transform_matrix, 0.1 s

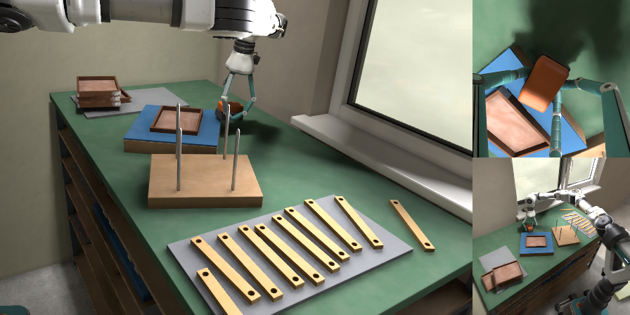R 419 -673 857, 6 10 -99, -96 -28 -8, 36, tips 0 -42 199, 5 15 194, -5 15 194. Base. Camera -731 -482 1290, 88 -17 -44, -15 -99 8
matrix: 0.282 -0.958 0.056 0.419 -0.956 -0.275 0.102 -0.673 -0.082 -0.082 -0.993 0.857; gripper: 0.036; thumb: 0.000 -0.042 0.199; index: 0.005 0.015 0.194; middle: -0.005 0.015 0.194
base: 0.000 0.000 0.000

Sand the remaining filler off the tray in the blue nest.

matrix: 0.308 -0.950 0.060 0.425 -0.949 -0.302 0.093 -0.670 -0.070 -0.085 -0.994 0.858; gripper: 0.021; thumb: 0.000 -0.008 0.191; index: -0.009 -0.005 0.185; middle: 0.009 -0.005 0.185
